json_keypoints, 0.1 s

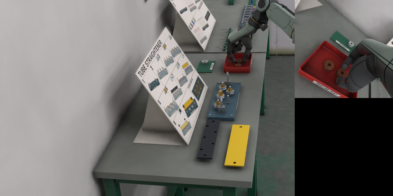R 570 -356 873, 0 0 -100, 99 17 0, 13, tips 19 34 148, 20 78 150, 8 54 76, -14 52 68. Base. Camera 35 1573 1749, 41 -79 -46, -91 -41 -11
{"arm": {"points": [569.6, -356.7, 993.4, 553.3, -359.2, 873.4, 585.8, -353.6, 873.4], "thumb": [19.3, 34.1, 148.4], "index": [20.4, 78.3, 150.1], "middle": [7.9, 54.1, 75.6], "ring": [-14.2, 52.1, 67.8]}, "base": [0.0, 0.0, 0.000]}

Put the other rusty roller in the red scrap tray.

{"arm": {"points": [569.4, -356.7, 993.4, 559.7, -358.2, 873.4, 579.4, -354.8, 873.4], "thumb": [19.2, 41.1, 147.4], "index": [21.4, 71.3, 148.0], "middle": [7.8, 53.7, 75.9], "ring": [-14.2, 52.2, 67.8]}, "base": [0.2, 0.0, 0.000]}
